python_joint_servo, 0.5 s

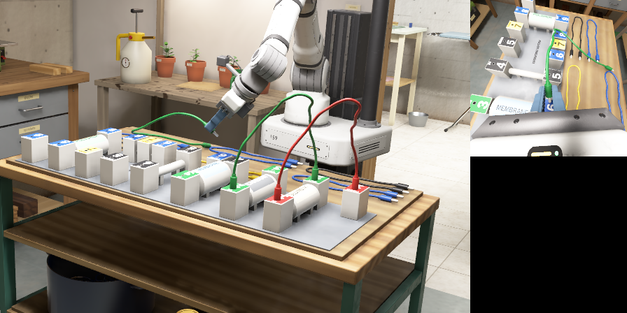R joints -26 40 84 -42 71 -71, 649 127 1020, 16 -62 -77, -91 -39 13, 13. Torso joints 512. Base. Camera 1876 1263 1424, -73 -63 -28, -66 75 6
arm.servo_j([-0.446, 0.691, 1.469, -0.724, 1.239, -1.241])
arm.gripper.move(0.013)
torso.move(0.512)
base.move(0.000, 0.000, 0.000)

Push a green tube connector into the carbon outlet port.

arm.servo_j([-0.650, 0.718, 1.532, -1.028, 1.207, -1.062])
arm.gripper.move(0.000)
